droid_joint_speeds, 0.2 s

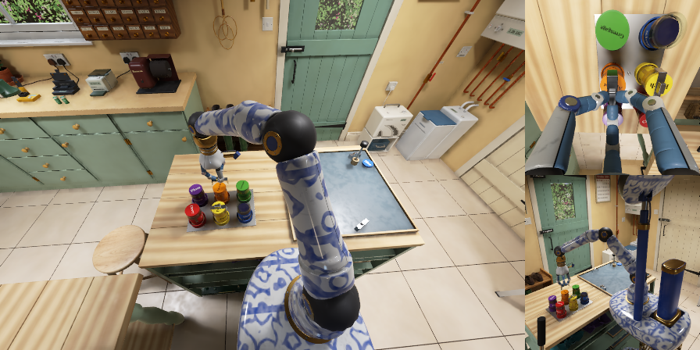R joints -15 37 28 83 -19 64 -105, 500 289 168, 1 -1 -100, -88 48 -1, 10, tips 0 -13 145, 11 6 145, -11 6 145. Torso joints 583. Base. Head -4 50. Camera 17 146 743, 64 -5 -77, -8 -100 0

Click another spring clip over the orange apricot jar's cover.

[-0.07, 0.10, -0.02, -0.01, -0.05, -0.08, 0.07, 1.00, 0.000, 0.009, -0.001, -0.005, 0.000, 0.000, 0.005, -0.005, -0.006, 0.000, 0.000, 0.000, 0.00, 0.00, 0.00]
